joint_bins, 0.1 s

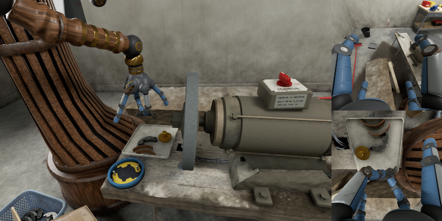R joints -60 -37 20 102 12 -68 -67, 263 -234 116, 1 0 -100, -28 96 0, 10, tips 0 -15 177, 129 0 171, 1 15 177, -116 0 177. L joints 80 31 -74 134 57 -75 128, 641 196 726, 66 -56 -50, -13 -74 66, 195, tips 0 110 179, 110 0 179, 0 -110 179, -110 0 179. Torso joints 416. Base. Camera 210 -988 526, 17 85 -49, 96 -25 -10

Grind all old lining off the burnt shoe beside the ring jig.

133 123 131 142 130 118 132 0 128 128 128 128 128 128 128 128 128 128 128 128 128 128 128 128 128 128 128 255 128 128 128 128 128 128 128 128 128 128 128 128 128 128 128 128
